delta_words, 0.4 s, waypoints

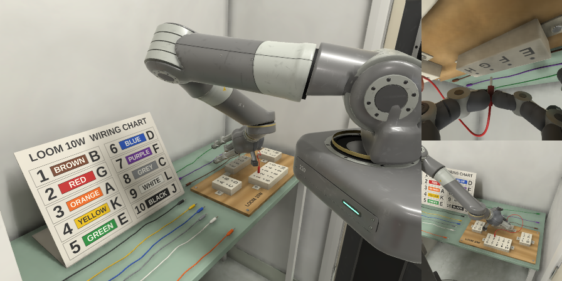R 114 484 1062, -15 68 72, -98 0 -20, 1, tips 0 -14 158, 30 95 176, 0 10 161, -30 94 177. Base. Camera 562, 0 38 92, 100 -1 0

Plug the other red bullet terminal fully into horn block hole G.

R down 13 away 1 close 1t500505497i500500500m500492496r500500500 B500500500
